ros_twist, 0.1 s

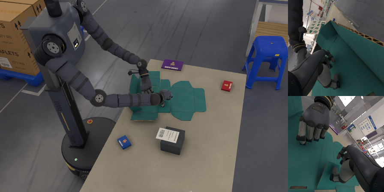R 622 -46 38, 23 21 -95, 21 94 26, 19, tips 17 23 105, 17 70 106, 6 43 71, -10 40 63, -21 39 57. L 508 22 1, 39 -14 -91, 4 99 -13, 26, tips 10 -18 106, 17 -75 108, 6 -43 74, -10 -40 66, -22 -39 60. Base. Camera 734 -1204 1264, -15 69 -71, 99 14 -7

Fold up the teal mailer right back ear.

right_twist: {linear: {x: 0.006, y: 0.025, z: -0.071}, angular: {x: -0.22, y: 0.00, z: 0.01}}
right_gripper: {position: 0.026}
right_thumb: {thumb_x: 0.000, thumb_y: 0.000, thumb_z: 0.000}
right_index: {index_x: 0.000, index_y: 0.000, index_z: 0.000}
right_middle: {middle_x: 0.000, middle_y: 0.000, middle_z: 0.000}
right_ring: {ring_x: 0.000, ring_y: 0.000, ring_z: 0.000}
right_little: {little_x: 0.000, little_y: 0.000, little_z: 0.000}
left_twist: {linear: {x: 0.000, y: 0.000, z: 0.000}, angular: {x: 0.00, y: 0.00, z: 0.00}}
left_gripper: {position: 0.033}
left_thumb: {thumb_x: 0.045, thumb_y: 0.008, thumb_z: -0.001}
left_index: {index_x: 0.000, index_y: 0.000, index_z: 0.000}
left_middle: {middle_x: 0.000, middle_y: 0.000, middle_z: 0.000}
left_ring: {ring_x: 0.000, ring_y: 0.000, ring_z: 0.000}
left_little: {little_x: 0.000, little_y: 0.000, little_z: 0.000}
cmd_vel: {linear: {x: 0.000, y: 0.000}, angular: {z: 0.00}}
